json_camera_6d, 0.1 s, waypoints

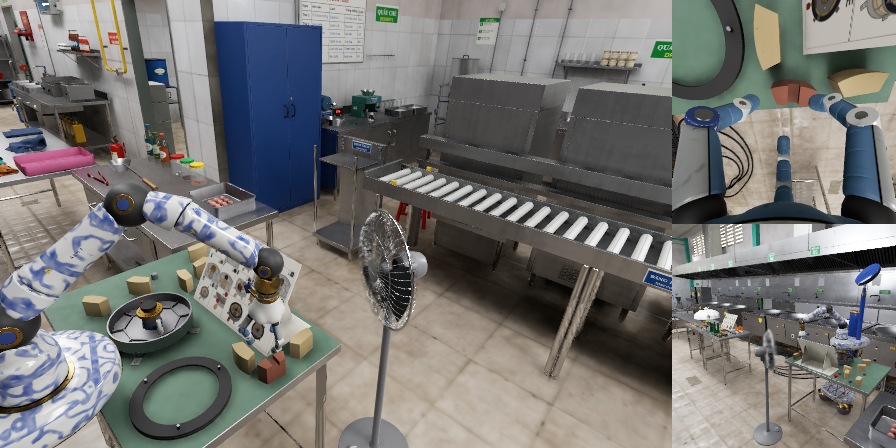R -188 308 1026, -11 86 50, 97 -1 24, 64, tips 0 -40 147, 34 20 147, -35 20 147. Base. Camera 880, 3 -90 -44
{"arm": {"position": [-0.188, 0.308, 1.026], "rotation": [-0.214, -0.514, 0.831, 0.971, -0.014, 0.241], "gripper": 0.064, "thumb": [0.000, -0.040, 0.147], "index": [0.034, 0.020, 0.147], "middle": [-0.035, 0.020, 0.147]}, "base": [0.000, 0.000, 0.000]}

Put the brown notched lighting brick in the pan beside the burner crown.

{"arm": {"position": [-0.179, 0.336, 1.055], "rotation": [-0.206, -0.502, 0.840, 0.975, -0.030, 0.221], "gripper": 0.064, "thumb": [0.000, -0.039, 0.146], "index": [0.034, 0.020, 0.147], "middle": [-0.035, 0.020, 0.146]}, "base": [0.000, 0.000, 0.000]}
